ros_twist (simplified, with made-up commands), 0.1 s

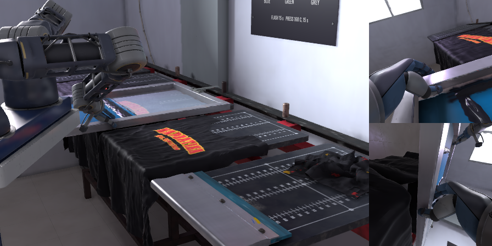R 316 463 920, 55 49 -68, -66 75 1, 30, tips 14 17 104, 20 60 106, 4 60 105, -10 50 101. L -71 748 923, 34 51 -79, 68 -71 -17, 31, tips 12 -17 104, 18 -61 105, 3 -62 105, -11 -63 102. Camera 780 -988 1379, -13 95 -30, 99 13 -3

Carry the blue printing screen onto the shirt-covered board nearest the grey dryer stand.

right_twist: {linear: {x: 0.000, y: 0.000, z: 0.000}, angular: {x: 0.00, y: 0.00, z: 0.00}}
right_gripper: {position: 0.031}
right_thumb: {thumb_x: 0.003, thumb_y: -0.072, thumb_z: 0.010}
right_index: {index_x: 0.011, index_y: 0.053, index_z: 0.005}
right_middle: {middle_x: 0.002, middle_y: 0.038, middle_z: 0.005}
right_ring: {ring_x: -0.001, ring_y: 0.013, ring_z: 0.003}
left_twist: {linear: {x: 0.000, y: 0.000, z: 0.000}, angular: {x: 0.00, y: 0.00, z: 0.00}}
left_gripper: {position: 0.032}
left_thumb: {thumb_x: -0.005, thumb_y: 0.073, thumb_z: 0.011}
left_index: {index_x: -0.002, index_y: -0.047, index_z: 0.005}
left_middle: {middle_x: 0.001, middle_y: -0.032, middle_z: 0.006}
left_ring: {ring_x: 0.001, ring_y: -0.026, ring_z: 0.001}
